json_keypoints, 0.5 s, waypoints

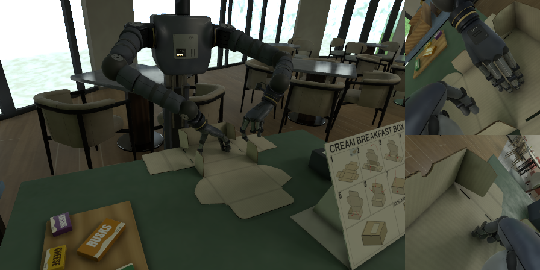R 514 6 795, 13 4 -99, -12 99 2, 96, tips 15 -12 122, 21 100 126, 5 106 125, -12 107 121, -28 103 103. L 590 140 887, 9 4 -99, -13 99 3, 46, tips 15 -17 124, 23 -74 125, 6 -82 125, -10 -40 66, -21 -39 60. Base. Camera 1348 -348 1311, -84 31 -44, 33 94 3
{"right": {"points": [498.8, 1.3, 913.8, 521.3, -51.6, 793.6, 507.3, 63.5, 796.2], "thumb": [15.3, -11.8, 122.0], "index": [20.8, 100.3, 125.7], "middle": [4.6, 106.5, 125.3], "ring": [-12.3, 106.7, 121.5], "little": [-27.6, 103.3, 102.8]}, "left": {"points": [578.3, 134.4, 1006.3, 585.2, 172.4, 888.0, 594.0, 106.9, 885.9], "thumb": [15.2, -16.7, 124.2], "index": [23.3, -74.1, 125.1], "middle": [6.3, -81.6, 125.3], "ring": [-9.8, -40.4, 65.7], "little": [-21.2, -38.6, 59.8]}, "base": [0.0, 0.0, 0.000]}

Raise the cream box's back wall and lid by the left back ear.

{"right": {"points": [497.6, 0.4, 899.0, 518.6, -50.3, 780.1, 506.7, 53.9, 779.8], "thumb": [18.3, -8.7, 123.1], "index": [21.9, 90.9, 127.6], "middle": [3.8, 105.5, 124.3], "ring": [-12.0, 107.1, 121.4], "little": [-27.8, 104.9, 102.4]}, "left": {"points": [598.3, 134.6, 980.9, 606.5, 166.4, 862.5, 613.2, 114.3, 860.7], "thumb": [15.2, -22.8, 124.2], "index": [23.3, -66.3, 125.1], "middle": [6.3, -71.9, 125.3], "ring": [-9.8, -40.6, 65.8], "little": [-21.6, -38.9, 59.5]}, "base": [0.4, 0.0, -0.001]}
